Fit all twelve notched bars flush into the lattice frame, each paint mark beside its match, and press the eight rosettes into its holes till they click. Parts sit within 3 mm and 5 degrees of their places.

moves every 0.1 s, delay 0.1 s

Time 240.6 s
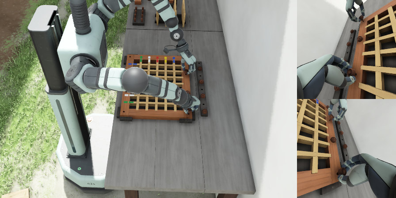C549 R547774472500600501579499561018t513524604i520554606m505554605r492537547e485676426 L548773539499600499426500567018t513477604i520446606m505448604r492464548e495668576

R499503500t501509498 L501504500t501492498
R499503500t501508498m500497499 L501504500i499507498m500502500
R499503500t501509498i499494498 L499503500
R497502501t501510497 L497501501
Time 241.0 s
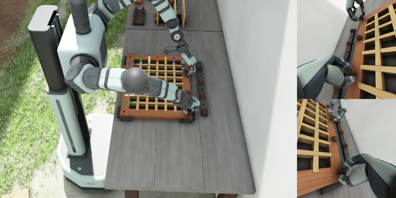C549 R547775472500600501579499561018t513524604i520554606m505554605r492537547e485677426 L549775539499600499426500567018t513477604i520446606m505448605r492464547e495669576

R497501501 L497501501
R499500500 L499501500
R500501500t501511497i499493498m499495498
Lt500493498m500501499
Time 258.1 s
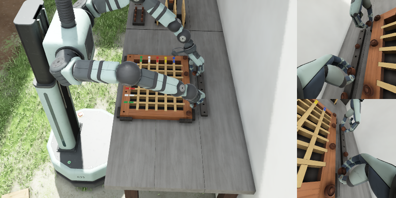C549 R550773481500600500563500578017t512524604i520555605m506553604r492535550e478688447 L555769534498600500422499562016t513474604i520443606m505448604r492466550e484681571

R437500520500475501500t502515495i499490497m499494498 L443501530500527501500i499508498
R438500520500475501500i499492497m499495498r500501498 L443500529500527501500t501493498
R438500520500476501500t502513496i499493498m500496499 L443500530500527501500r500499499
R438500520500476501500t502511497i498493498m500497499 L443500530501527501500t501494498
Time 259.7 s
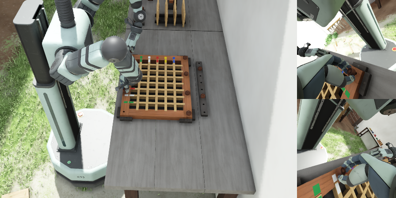C549 R470774506500600500460500592017t512524604i520555605m505552604r492536549e467665452 L472772575500600501545499589016t513475604i520445605m505448604r491464547e467658592

Ri499493498 L499501500t502491498i499508498m500501500
Rt501508498r500500499 Lt502487497i499509498m500503499
Rt501507498i499494498 Lt502484495i498511497m500505498
R499500500t501506499i499495499 Lt502485496
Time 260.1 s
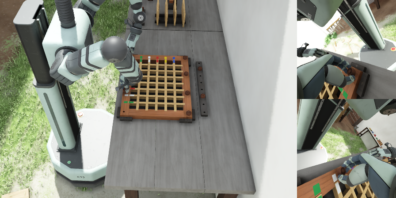C549 R470774506500600500460500592017t512524604i520555605m505552605r492536547e467665452 L471773575500600502545498589016t513475604i521444605m505448604r491464547e469659592

Rm500499500r500500501 Lt502487496m500503499
Lt502489497i499511497m500502500
Rt501505499 Lt502491498i499509498m500501501
Rt501504499i499496499m501500500r500499501 Lt502492498i499508498
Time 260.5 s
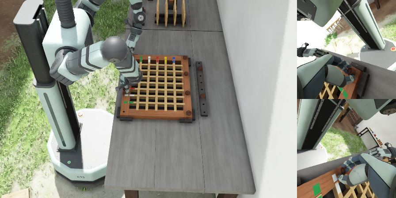C549 R470774506499600500460500592017t512524605i520555606m505552605r492536548e467665452 L472773575500600502545498589016t513474604i520444605m505449604r491464547e469659592

Rr500499502 Lt501493498m501500500
R500500500t501503499i499497499 L499500499t501495499i499506499m500499500r500500501
Rr500500502 Lt501497499
L499500499i499505499m500499500r501501502
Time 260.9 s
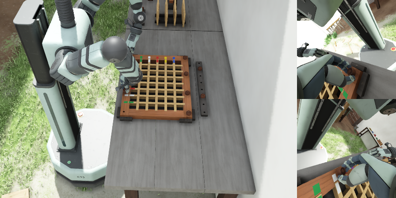C549 R470774506500600500460500592018t513523605i520555606m506553605r492535550e467665452 L472773575500600502545498589017t513475604i521444606m505447605r491464547e469659592

Rt501505499i500495499 Lr501501503
Rt501508498i499494498m500498499 Lt501497500
Rt501509498r500500498 Lt501495499i499505498m500501499
R500500504m499497499 L501500496498500500500t502493499i499506498m500502499
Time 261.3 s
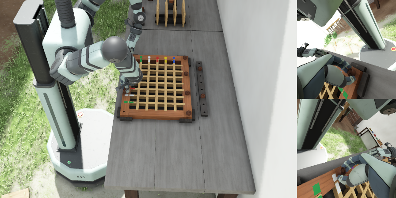C549 R470774506499600500460500592018t513523604i520555605m506552605r492535551e467665453 L472773575500600502545498589019t513477605i520445606m505447605r492465550e469659591

R501500508t501509498i499494499 L502501493496500501500r500500499
R501501507t501510498i499493499r500501498 L501502495t502491498m500502500
R501502503m500497499 L500503499i499506499r499499498
R500503499t501509498 L499502501
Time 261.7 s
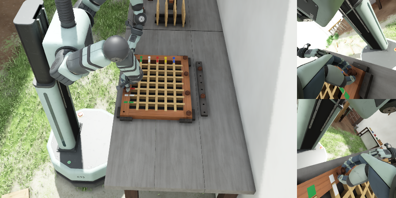C549 R471775509499600500460500592017t512524604i520555606m505552605r492536548e468666454 L472774573499600498545502589017t513476605i520445605m505448604r492465549e470661593

R499502497t501507498i500495498m500498499 L499502502t501493498
R498502498t501505499i500496499m500499500 L499501501t501495499i499505499m500500499
Rt501504499i500497499m501500500r500499501 L499501499t501496499m500499500r500501501
Rr500499502 Lt501497499r501501502
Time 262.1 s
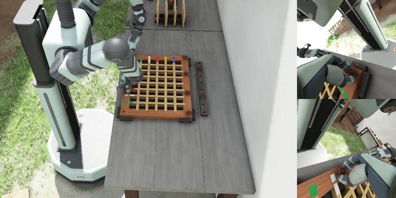C549 R471776508499600500460500592017t512524604i520555606m505552605r492536548e469667454 L472775573499600498545502589017t513476605i520445606m505448604r491464548e471662593

Rm500500499 Li499504499
Rt501503499r500499502 Lr500501502
Ri499496499 Lt500494499i499505499m500501500
R500500500t501505499i499495499m500499500 Lt501492498i499507498m500502499
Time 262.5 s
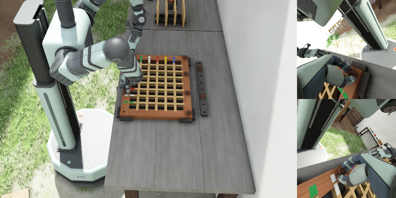C549 R471776508499600500460500592018t512523604i520555606m505553604r492534550e469667454 L472775573499600498545502589018t513477604i520445606m505447605r491465551e471662593

Rt501509498i499494498m500497499 Lt501490498m500503499r500499498
Rt501508498r500501499 L499500500t501493498i499506498m500502499r500500498
R499501500t500502500i500498500m500499500r500500499 L499501500t500498500i500502500m500501500r500500499
R499502500t500499500i500501500m500501500r500499500 L499503500t500501500i500499500m500499500r500501501
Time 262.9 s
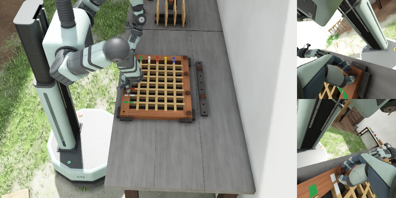C549 R471776508499600500460500592017t512524604i520555605m505552604r492535550e469667454 L472775573499600498545502589017t513476604i520445606m505448604r491465549e471662593

R499502500t500499500i500501500m500502500r500499501 L499503499t500501500m500498500
R499502500t500499500i500501500m500502500 L499502499t500501500i500499500m500498500
Rt500498500i500502500m500502500 Lt500501500i500499500m500498500r500500501
Rt500496500i500503500m500504500 L499499500t500503500i500496500m500496501
